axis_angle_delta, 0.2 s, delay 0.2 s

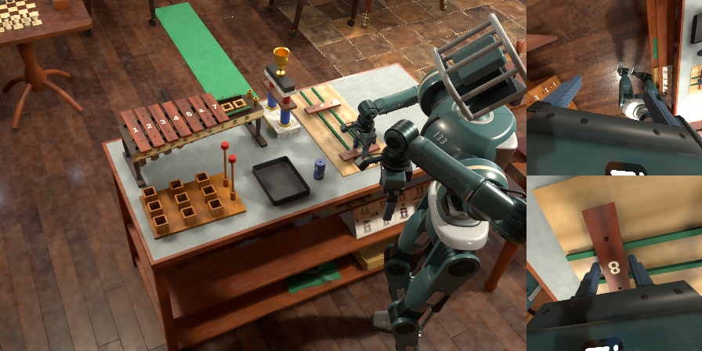R 255 -401 26, 0 -1 -100, 51 -86 1, 50. L 292 297 509, 0 0 -100, 0 -100 0, 110. Base. Camera 556 1297 1577, 3 -70 -71, -100 -7 2

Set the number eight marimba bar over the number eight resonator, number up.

right position: 0.0 0.0 0.0; gripper: 2.9
